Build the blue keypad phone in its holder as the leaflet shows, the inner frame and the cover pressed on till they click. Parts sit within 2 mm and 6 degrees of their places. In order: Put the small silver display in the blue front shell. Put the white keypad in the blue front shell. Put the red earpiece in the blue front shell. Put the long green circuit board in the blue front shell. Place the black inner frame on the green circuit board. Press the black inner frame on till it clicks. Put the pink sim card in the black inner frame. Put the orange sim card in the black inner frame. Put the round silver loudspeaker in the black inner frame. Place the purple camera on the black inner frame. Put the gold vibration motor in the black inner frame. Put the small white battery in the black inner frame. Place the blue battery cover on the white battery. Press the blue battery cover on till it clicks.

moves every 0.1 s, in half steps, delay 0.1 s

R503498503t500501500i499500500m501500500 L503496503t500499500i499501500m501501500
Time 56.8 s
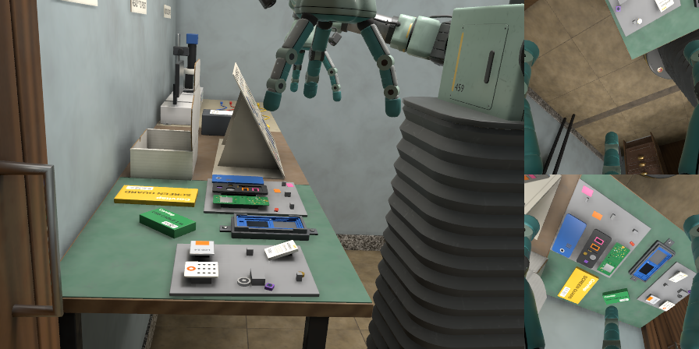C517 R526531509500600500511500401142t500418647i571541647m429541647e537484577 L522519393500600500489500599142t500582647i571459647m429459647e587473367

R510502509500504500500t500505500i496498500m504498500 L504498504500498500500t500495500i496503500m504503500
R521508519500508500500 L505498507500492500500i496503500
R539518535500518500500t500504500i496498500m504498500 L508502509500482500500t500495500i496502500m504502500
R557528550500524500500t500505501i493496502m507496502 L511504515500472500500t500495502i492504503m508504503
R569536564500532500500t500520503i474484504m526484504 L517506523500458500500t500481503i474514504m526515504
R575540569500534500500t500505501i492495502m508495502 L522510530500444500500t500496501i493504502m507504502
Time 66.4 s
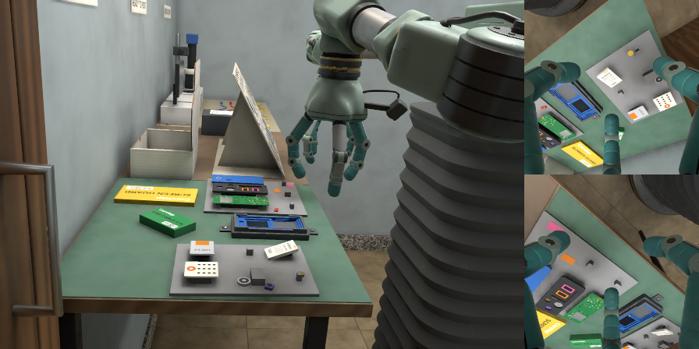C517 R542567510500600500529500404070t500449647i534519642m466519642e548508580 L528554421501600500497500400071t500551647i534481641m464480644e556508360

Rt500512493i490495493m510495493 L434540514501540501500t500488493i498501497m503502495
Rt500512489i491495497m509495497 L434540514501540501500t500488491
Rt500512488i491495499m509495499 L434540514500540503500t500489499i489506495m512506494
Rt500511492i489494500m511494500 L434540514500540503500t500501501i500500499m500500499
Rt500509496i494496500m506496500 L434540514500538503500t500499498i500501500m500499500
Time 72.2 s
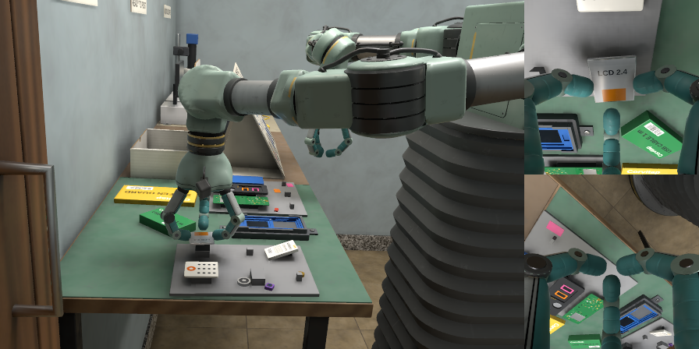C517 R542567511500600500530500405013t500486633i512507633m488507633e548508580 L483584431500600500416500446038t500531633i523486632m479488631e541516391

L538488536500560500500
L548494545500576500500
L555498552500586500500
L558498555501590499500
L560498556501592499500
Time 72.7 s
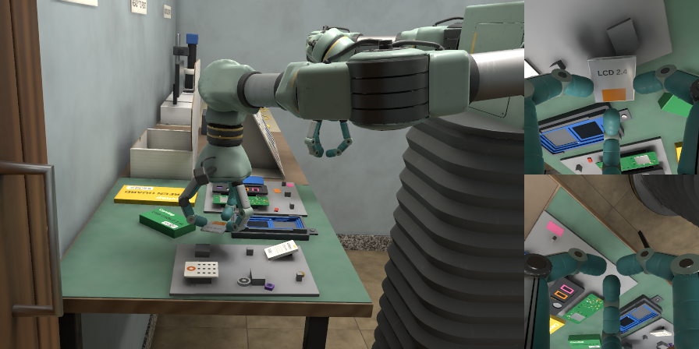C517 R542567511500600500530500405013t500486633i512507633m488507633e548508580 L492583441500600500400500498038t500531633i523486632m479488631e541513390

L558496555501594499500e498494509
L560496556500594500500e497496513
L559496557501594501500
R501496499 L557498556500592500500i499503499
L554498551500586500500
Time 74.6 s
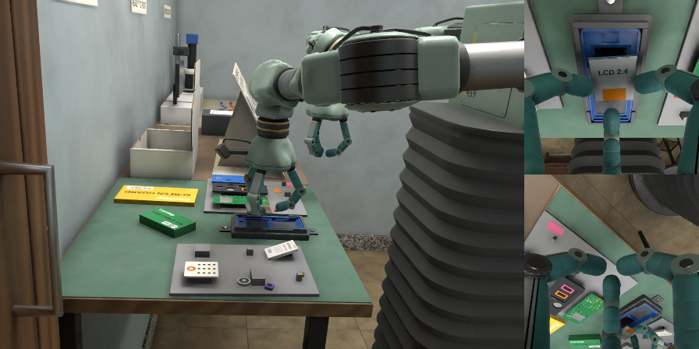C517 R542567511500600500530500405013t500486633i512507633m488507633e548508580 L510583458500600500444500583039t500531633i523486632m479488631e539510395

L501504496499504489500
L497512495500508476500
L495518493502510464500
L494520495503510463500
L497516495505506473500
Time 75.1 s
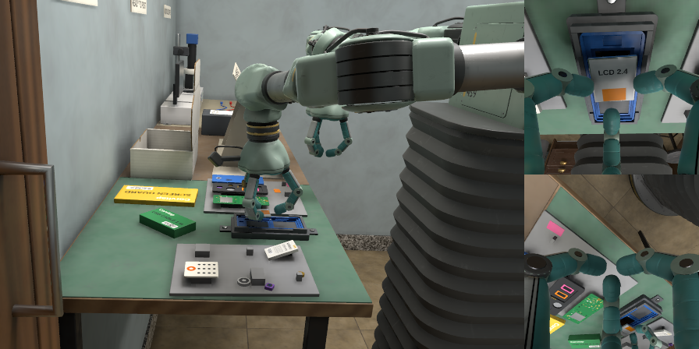C517 R542567511500600500530500405013t500486633i512507633m488507633e548508580 L509586457516599500448508585039t500531633i523486632m479488631e539511400

L500512497
L503508497
hold
L504504498
hold
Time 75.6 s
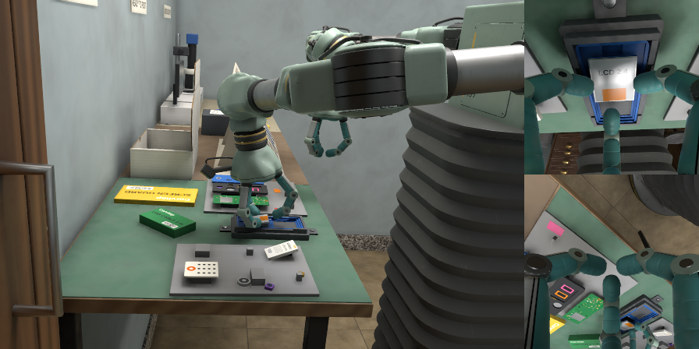C517 R542567511500600500530500405013t500486633i512507633m488507633e548508580 L509588457522597502450510586039t500531633i523486632m479488631e538513402

hold
L501500499
hold
hold
hold
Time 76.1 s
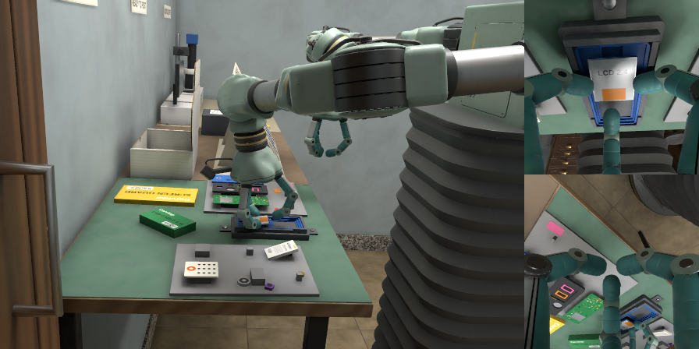C517 R542567511500600500530500405013t500486633i512507633m488507633e548508580 L509588457522598502450510586038t500531633i523486632m479488631e539513402

Lt500499500i498502499
Li499501500
Lt500501501i501500500m499500500
Lt500502502i502499500m498499500
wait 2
L504498498
L504492498t500502501
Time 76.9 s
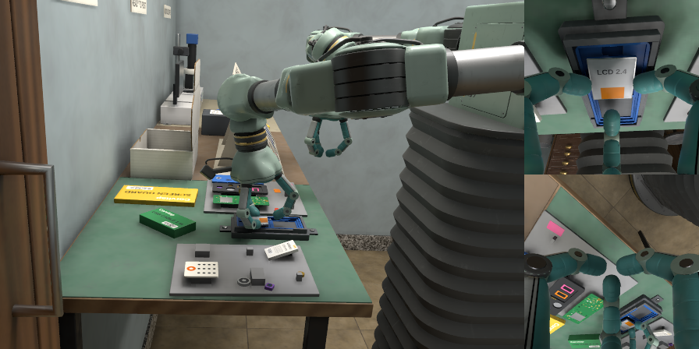C517 R542567511500600500530500405013t500486633i512507633m488507633e548508580 L509588457522598502450509586041t500531633i525485632m477487631e539513402

L504484498499500501500
L504474498499500510500
L504464498497500521500i502499500m496497500
L507462498498502533500t500499498
L507466498497500540500m496497501
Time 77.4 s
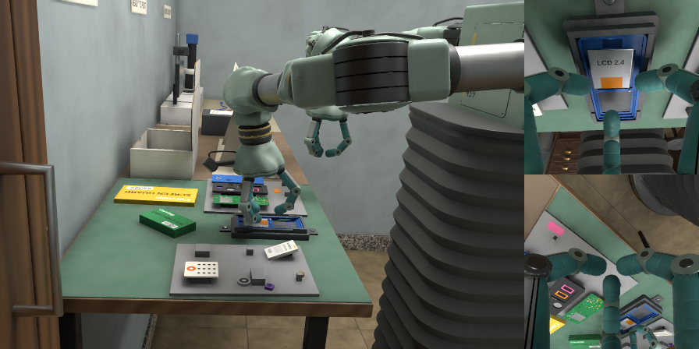C517 R542567511500600500530500405013t500486633i512507633m488507633e548508580 L509584457513599501449506586045t500533634i526484632m475485631e539510399

L507478498499500531500
Li501500501
hold
Lm499500500
hold
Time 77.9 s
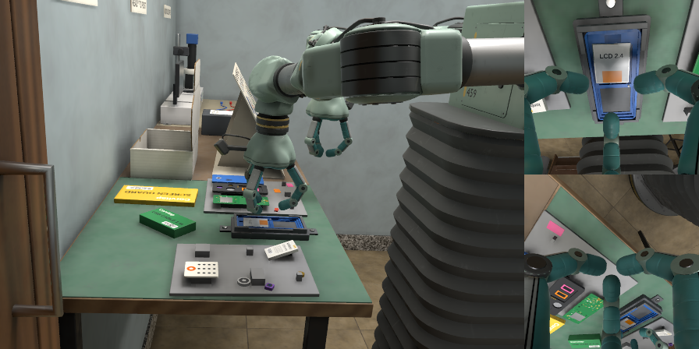C517 R542567511500600500530500405013t500486633i512507633m488507633e548508580 L509581457500600500449500586047t500532632i528484633m473484632e539508395

hold
L503498497500512497500
L498500496501526496500
L495504493502552491500
L491508492502572489500
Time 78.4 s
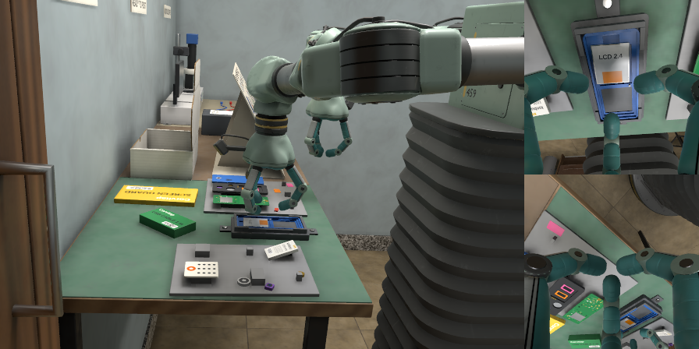C517 R542567511500600500530500405013t500486633i512507633m488507633e548508580 L509582457502600500459500591048t500532632i528484633m472484632e539507395

L490510491505586486500
L488510492508592485500
L487508491510594485500
L490508491513592485500
L491506492512576487500
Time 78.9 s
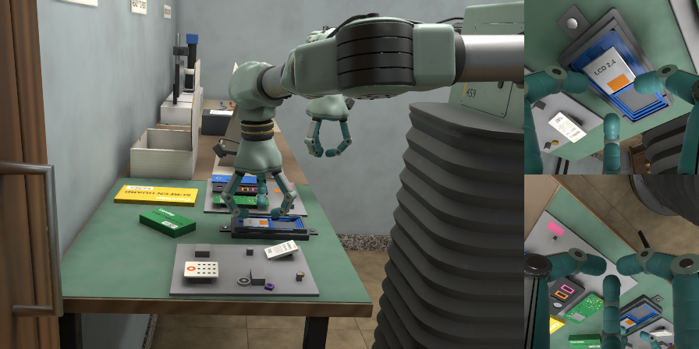C517 R542567511500600500530500405013t500486633i512507633m488507633e548508580 L506584455512599501519497598048t500532632i528484633m472484632e538506399

L495506493511558491500
L497508495507534495500
L501510496
L501512499500506500500
L503514500500502500500
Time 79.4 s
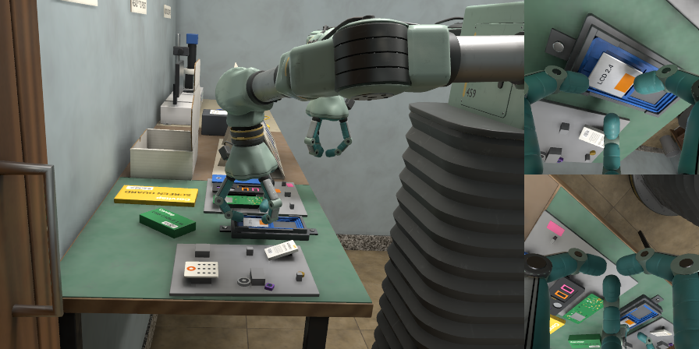C517 R542567511500600500530500405013t500486633i512507633m488507633e548508580 L505586454517599501543491590048t500532632i528484633m472484632e538507401

L501512499
L504510498
hold
L510506498
hold
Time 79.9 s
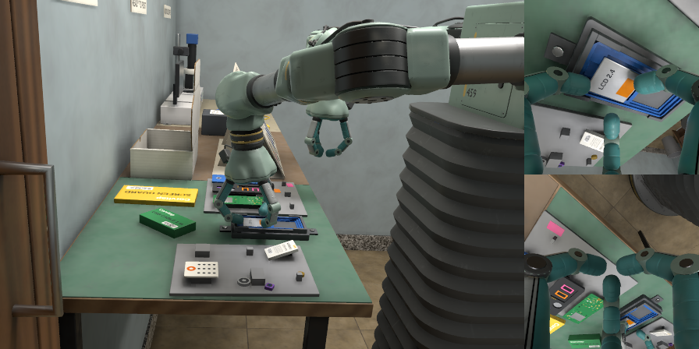C517 R542567511500600500530500405013t500486633i512507633m488507633e548508580 L505588455516599501544492590046t500532632i526485631m472484632e538508402

L513504498i502499502
L513504498i503499502
L514504499
L513504498
L513504498i503499502
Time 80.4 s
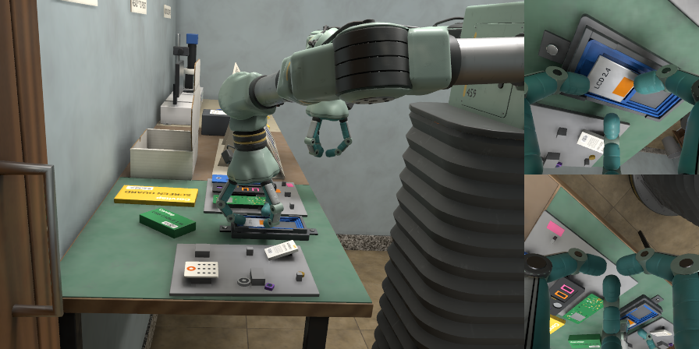C517 R542567511500600500530500405013t500486633i512507633m488507633e548508580 L506588455516599501544492590047t500532632i527484632m472484632e538508401

L513504498i503499502
L513504498i502499502
Li502499503
L508502497
L505496497
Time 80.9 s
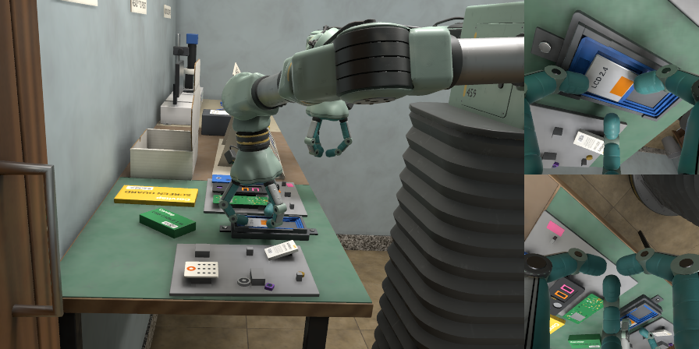C517 R542567511500600500530500405013t500486633i512507633m488507633e548508580 L508588455516599501544492590048t500532632i528484632m472484632e538508400

L505488497500500500500
L503476503499500507500
L500464506498500517500
L496460510499500526500i499500499e502478486
L496466510499500528500
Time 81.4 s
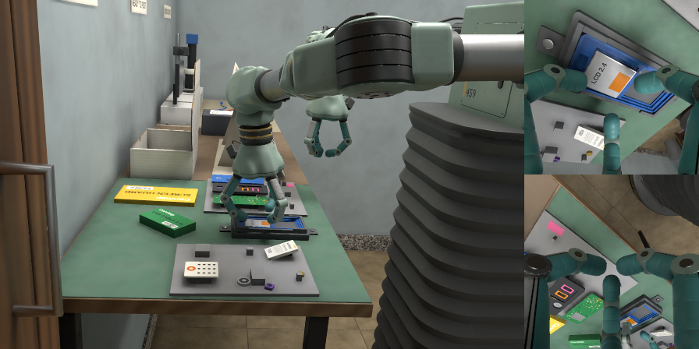C517 R542567511500600500530500405013t500486633i512507633m488507633e548508580 L507583456508600500544496590049t500532632i529483634m472484632e538504398

L499478507499500523500i498501498
hold
L501494501500500506500
hold
hold
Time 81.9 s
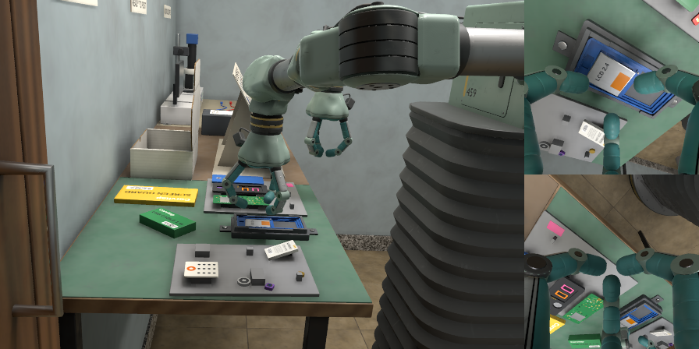C517 R542567511500600500530500405013t500486633i512507633m488507633e548508580 L506581457500600500545500590048t500532632i528484633m472484632e539503397

hold
L504500498503508500500
L507502498507520501500
L508506500511536502500
L511510499517550505500
L513512501519558506500
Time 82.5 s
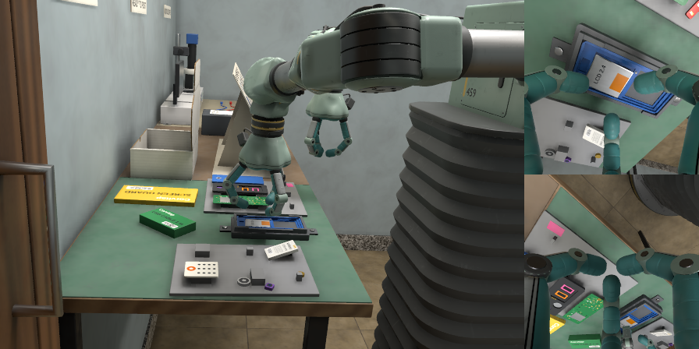C517 R542567511500600500530500405013t500486633i512507633m488507633e548508580 L507582457499600505558496582048t500532632i528484633m472484632e539504394

L513512501520560507500
L513510501517552507500
L510508501515542508500
L507508501509526505500
L506512500
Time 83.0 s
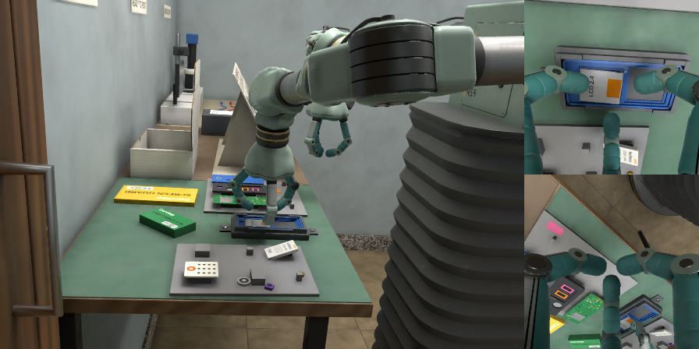C517 R542567511500600500530500405013t500486633i512507633m488507633e548508580 L509585458498599517582492557048t500532632i528484633m472484632e541507388

L504514498
L503516497
L501512499
L501510499
L501504501
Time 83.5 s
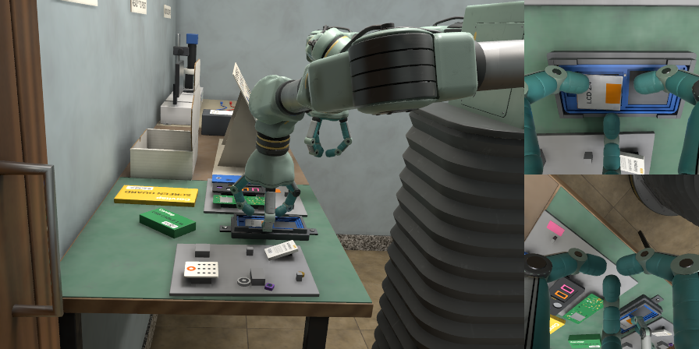C517 R542567511500600500530500405013t500486633i512507633m488507633e548508580 L509588458498599517583492555047t500532632i528484633m473485632e541509388

L503502503
L503502505
L503502508m500499502
hold
L503500508m499499502
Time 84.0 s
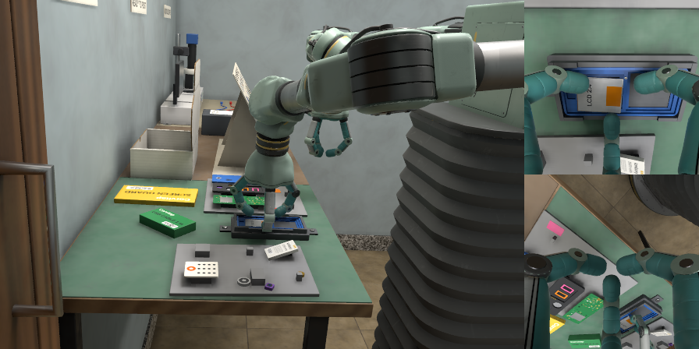C517 R542567510500600500530500405013t500486633i512507633m488507633e548508580 L509588459498599517583492555047t500532632i528484633m473484631e541509389

hold
L502502507m499499503
L502502507
L502502507m498499503
hold
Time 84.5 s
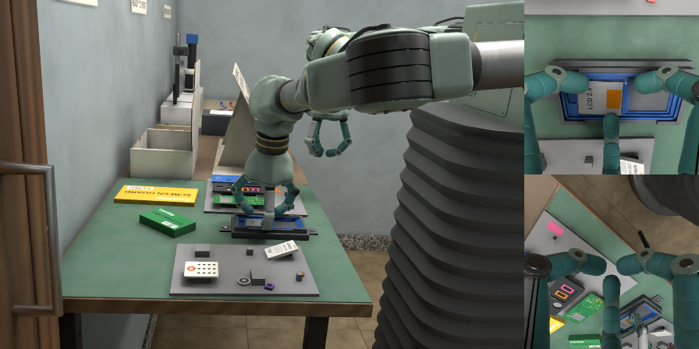C517 R542567511500600500530500405013t500486633i512507633m488507633e548508580 L509588460498599517583492555047t500532632i528484633m474484632e541509390

L503500503
L503494500
L504486498m497499502
L500474492493500499500
L494464486484500500500
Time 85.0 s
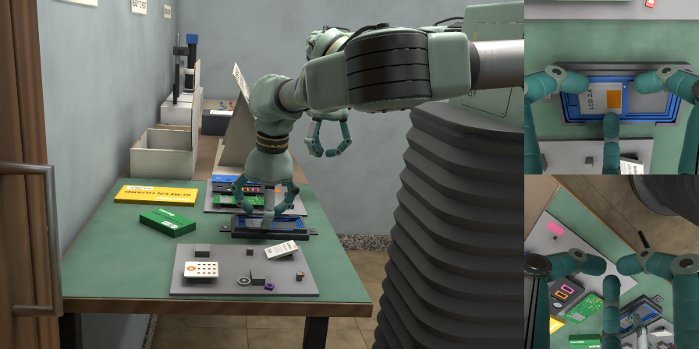C517 R542567511500600500530500405013t500486633i512507633m488507633e548508580 L509587460498599516583492555048t500532632i528484633m471484634e541508391

L488462481474500499500m501500499
L485468478470500498500m501500498
L489478482477500499500
L494486489
hold
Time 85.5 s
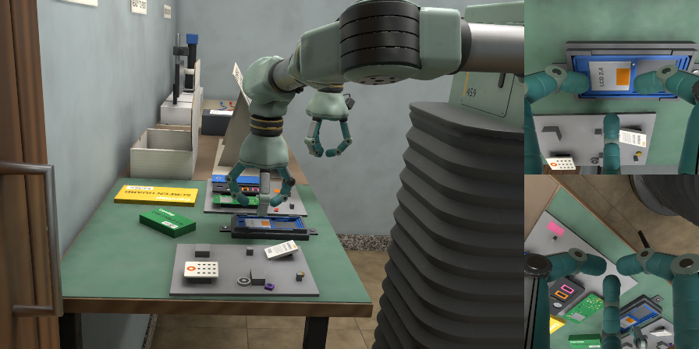C517 R542567511500600500530500405013t500486633i512507633m488507633e548508580 L506581457500600500583500556048t500532632i528484633m472484633e539500397

hold
hold
hold
L503498497500496500500t500503505i505497506m496498506
L501498496500494500500t500505506
L501498493500486500500
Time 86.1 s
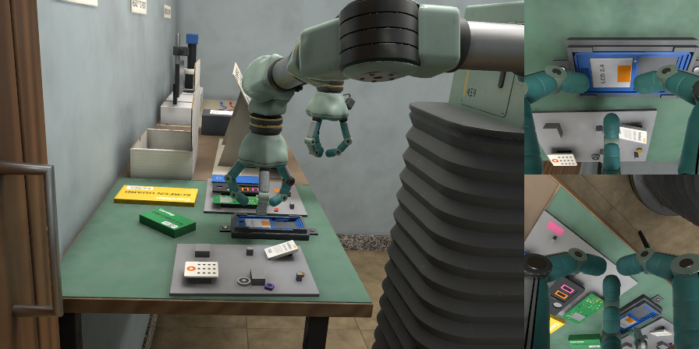C517 R542567511500600500530500405013t500486633i512507633m488507633e548508580 L506581457500600500583500556052t500533635i530483636m470483635e539500397

L498498490500480500500i501499502m499499502
L498498487500472500500
L495498485500464500500
L495498482500454500500
L492496479500446500500t500501501
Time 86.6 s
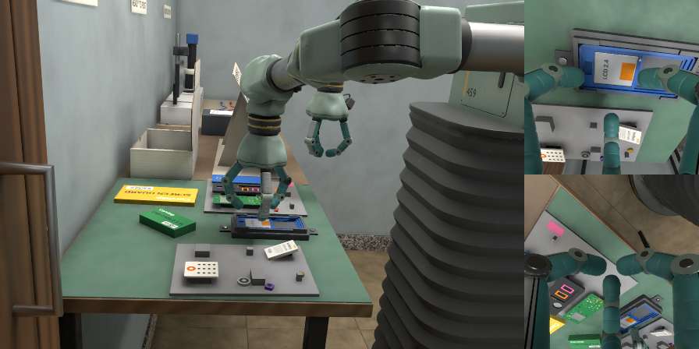C517 R542567511500600500530500405013t500486633i512507633m488507633e548508580 L505581454500600500570500572058t500536638i533481639m468481639e539501396

L490496475500436500500
L490496472500430500500
L488498468500420500500
L487498467500412500500
L484498464500406500500
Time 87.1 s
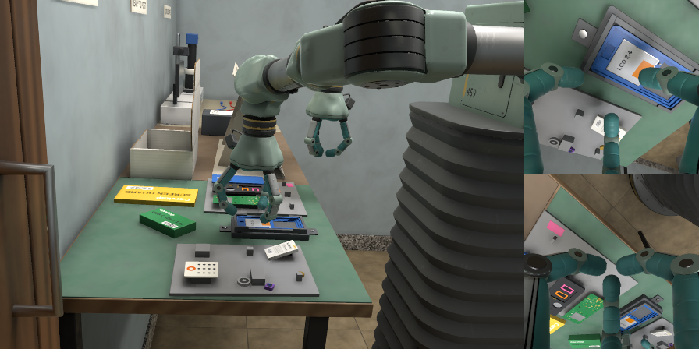C517 R542567511500600500530500405013t500486633i512507633m488507633e548508580 L503581450500600500533500594059t500537639i533481639m468481639e540503392

L485498463500404500500e506524481
L484496461500402500500
L485496463500402500500
L484496461499400501500
L485498463499400501500
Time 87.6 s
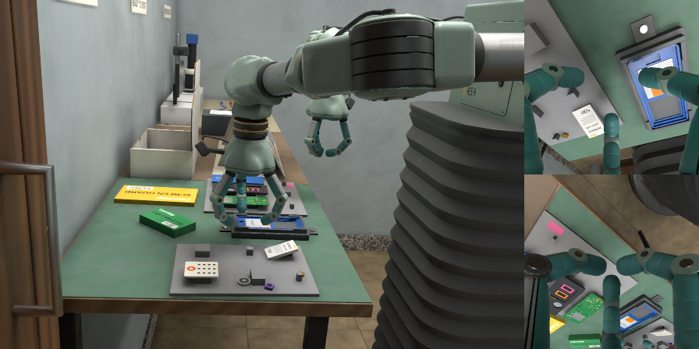C517 R542567511500600500530500405013t500486633i512507633m488507633e548508580 L499581443500600500468500595059t500537639i533481639m468481639e541506388

L484496464499400501500
L485498463500400500500
L484496461500400500500
L485496463501400501500
L482496463500400500500
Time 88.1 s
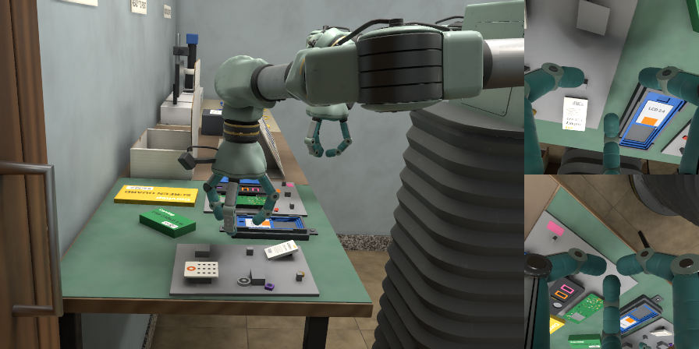C517 R542567511500600500530500405013t500486633i512507633m488507633e548508580 L495581435500600500415500552059t500537639i533481639m468481639e543509384

L484498464500400500500
L484498464500402500500
L485498463500402500500
L485496463500402500500
L484496461500400500500
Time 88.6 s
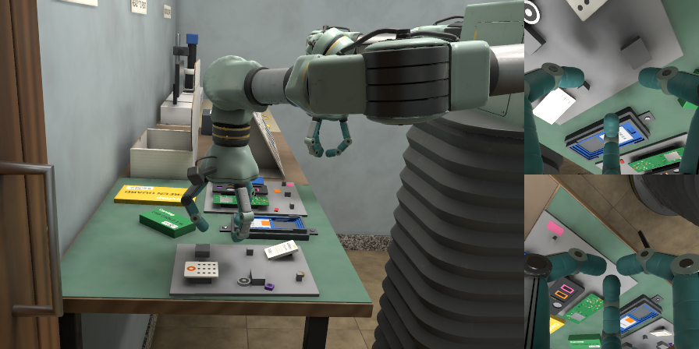C517 R542567511500600500530500405013t500486633i512507633m488507633e548508580 L491581428500600500401500487059t500537639i533481639m468481639e544511382

L484498461499400501500
L482496463499400501500
L484498464499400501500e503522500
L484496464500400500500
L487498464500400500500
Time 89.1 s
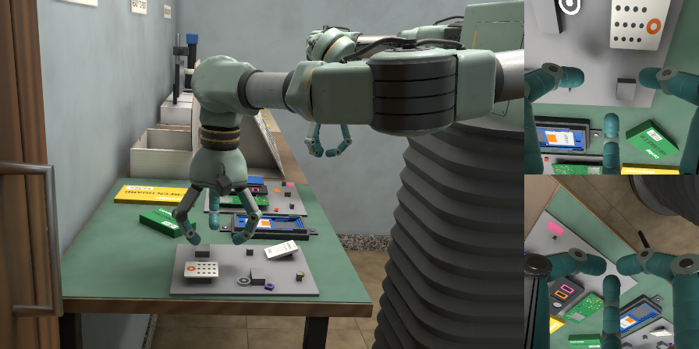C517 R542567510500600500530500405013t500486633i512507633m488507633e548508580 L487581420500600500437500422059t500537639i533481639m468481639e545514380

L485496463500400500500
L484496464500402500500
L485498465500404500500
L487498467500410500500
L487498470500416500500
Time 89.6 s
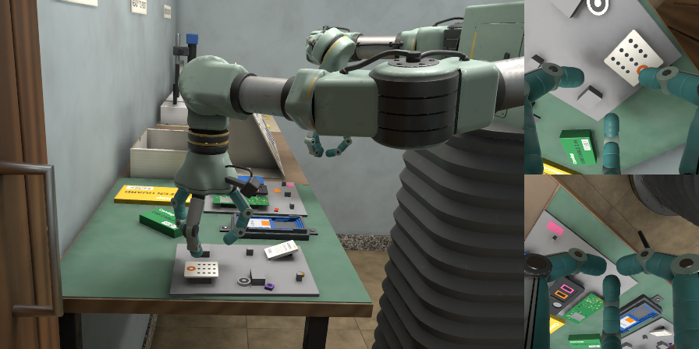C517 R542567510500600500530500405013t500486633i512507633m488507633e548508580 L484581414500600500493500400059t500537639i533481639m468481639e546517379

L488496471500426500500
L490496475500434500500
L492496479499444501500
L495498482499450501500
L496498486500460500500
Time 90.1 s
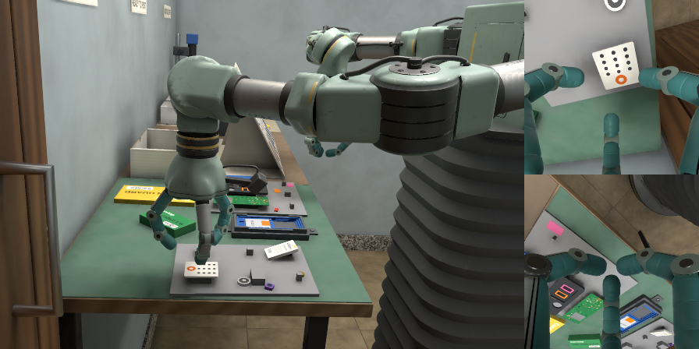C517 R542567510500600500530500405013t500486633i512507633m488507633e548508580 L481581409500600500540500409059t500537639i533481639m468481639e546518380

L498498487500468500500
L498496490500478500500
L500496494500484500500
hold
hold
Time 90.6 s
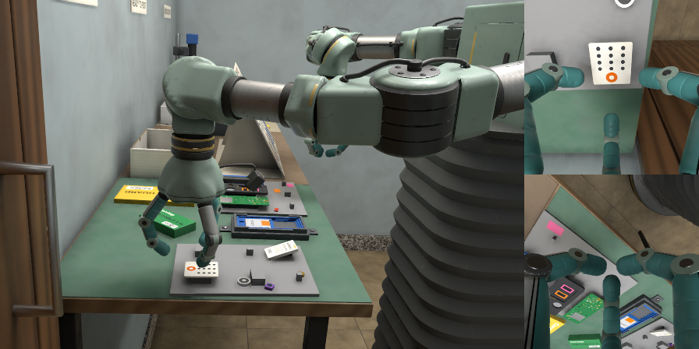C517 R542567510500600500530500405013t500486633i512507633m488507633e548508580 L480581406500600500557500418059t500537639i533481639m468481639e546518380

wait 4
L504498501
hold
hold
hold
L503504500
L503512500
L503522500
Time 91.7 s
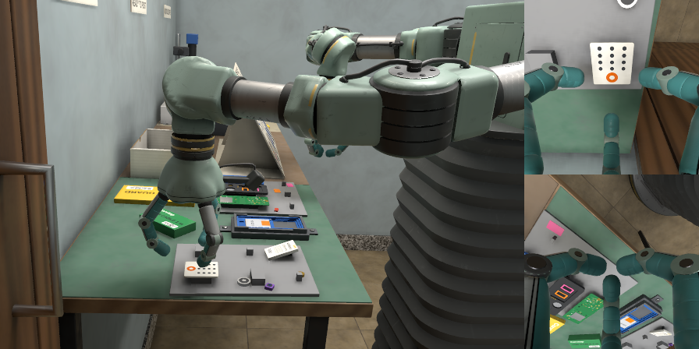C517 R542567510500600500530500405013t500486633i512507633m488507633e548508580 L480581407500600500558500419059t500537639i533481639m468481639e546519380

L503528500
L504530498
L504528498
L504522498
L503514500
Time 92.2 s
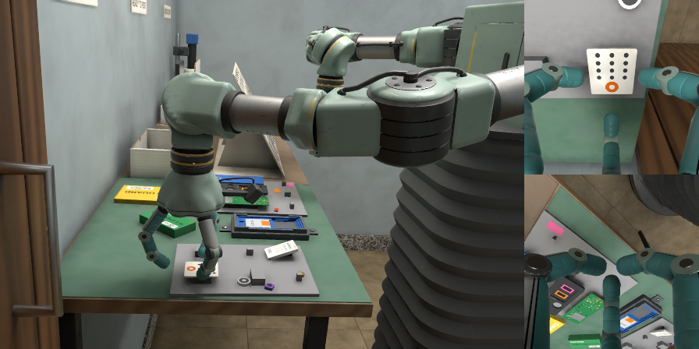C517 R542567510500600500530500405013t500486633i512507633m488507633e548508580 L480587407500600500558500419059t500537639i533481639m468481639e546522381

hold
hold
hold
Lt500498498i496502495m504502495
Lt500495493i495503494m504503494
Lt500495494m504503495
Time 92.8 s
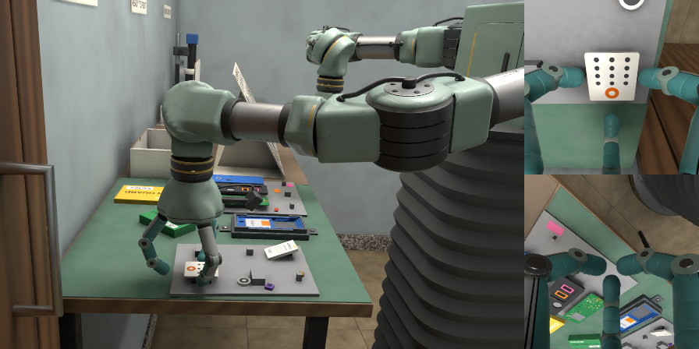C517 R542567510500600500530500405013t500486633i512507633m488507633e548508580 L480589407500600500558500419055t500536638i530482637m470482637e546523382

Li496502497m504503497
Lt500499500i500501500m501500500
Lt500501504i497502499m502501499
hold
Lt500499501i496503498m503502499
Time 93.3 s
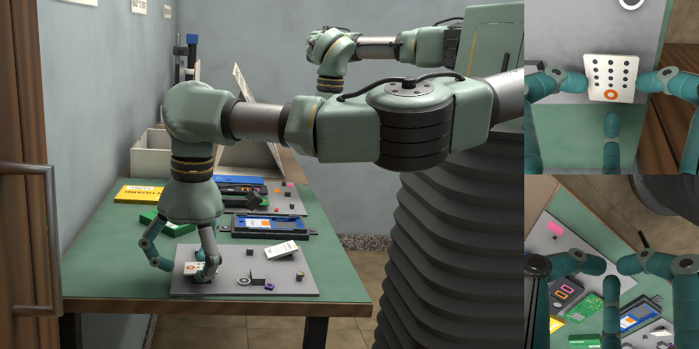C517 R542567510500600500530500405013t500486633i512507633m488507633e548508580 L480589407500600500558500419048t500534637i527484633m474485633e546523382

Lt500496498m503502499
Lt500495496m503502499
hold
Lt500497498i498504499
hold
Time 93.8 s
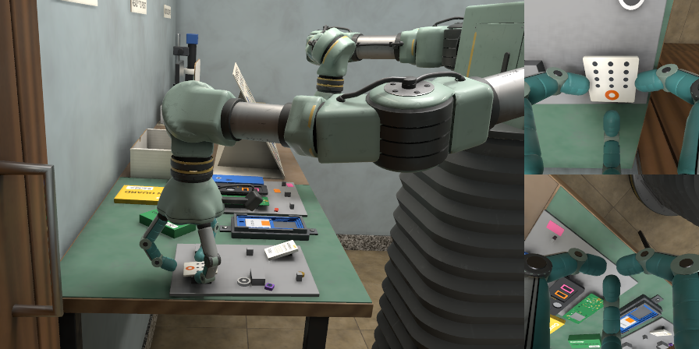C517 R542567510500600500530500405013t500486633i512507633m488507633e548508580 L480589407500600500558500419044t500532634i526483633m477487632e546523382

L503494500
L503488500
L504480501
L506472500
L510468506
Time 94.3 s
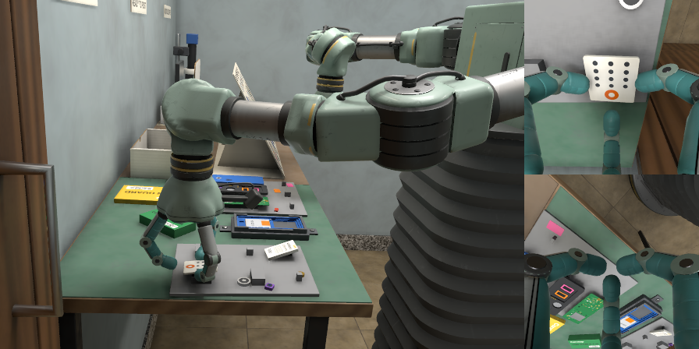C517 R542567510500600500530500405013t500486633i512507633m488507633e548508580 L480587407500600500558500419044t500533634i527484633m477487631e546522381

L518468522
L534476546
L551486572
L566494594500502500500
L576496607
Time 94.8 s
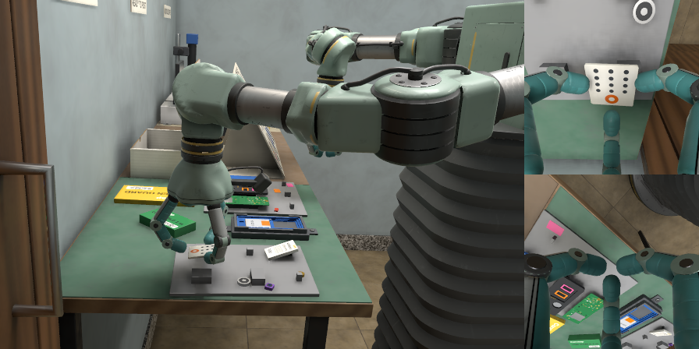C517 R542567510500600500530500405013t500486633i512507633m488507633e548508580 L485583414500600500558500419044t500533634i527484633m477487631e547521379

L582496616e500528521
L583496617500502500500
L585498618
L585498618
L583500614500502500500
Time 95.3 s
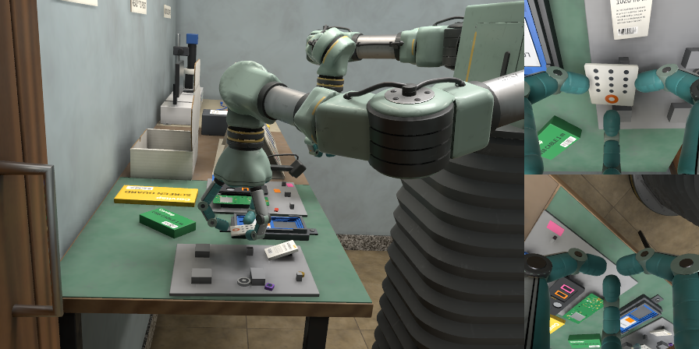C517 R542567511500600500530500405013t500486633i512507633m488507633e548508580 L501583437500600499557500418044t500533634i527484633m477487631e546526384

L577498609
L566498591
L549496568
L532498542
hold
